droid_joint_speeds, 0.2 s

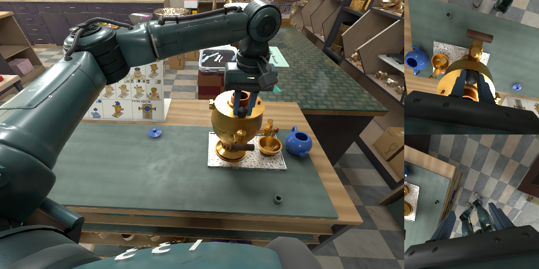R joints 135 70 -113 124 114 -98 88, 335 -288 311, -1 0 -100, -57 -82 0, 72. L joints 95 23 -85 82 93 -98 -101, 515 91 246, 1 1 -100, -34 94 0, 25. Torso joints 482. Base. Head 23 44. Camera 105 32 543, 66 28 -70, 39 -92 0

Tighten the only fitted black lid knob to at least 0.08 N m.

[-0.01, 0.01, -0.01, 0.02, -0.02, 0.02, 0.00, 0.35, -0.01, -0.02, -0.02, -0.04, 0.02, -0.01, -0.99, 0.80, 0.009, 0.000, 0.000, 0.00, 0.00, 0.00]
